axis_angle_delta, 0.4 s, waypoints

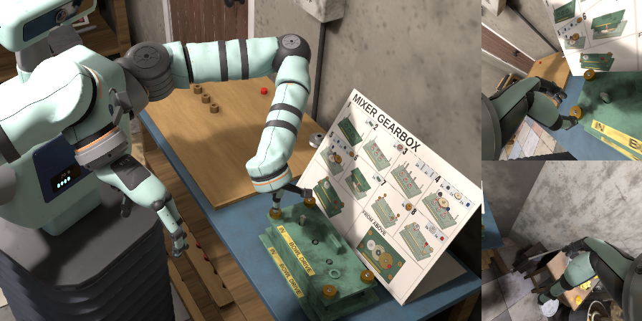R 432 -136 1312, 0 0 -100, 100 0 0, 81, tips 13 -10 103, 18 89 104, 3 90 105. L 352 295 969, 0 0 -100, 49 -87 0, 38, tips 14 -14 104, 21 -65 105, 5 -65 105. Base. Camera 817 -455 1848, -46 60 -65, 80 60 0

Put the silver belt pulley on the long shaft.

right position: 0.0 0.1 0.0; rotation: 0.77 -0.36 -0.53 0.1
left position: -0.3 0.2 4.2; rotation: -0.15 0.74 0.65 0.5; gripper: 3.9; thumb: -0.1 0.0 0.0; index: 0.0 0.0 0.0; middle: 0.0 -0.1 0.0
base: 0.0 0.0 0.0
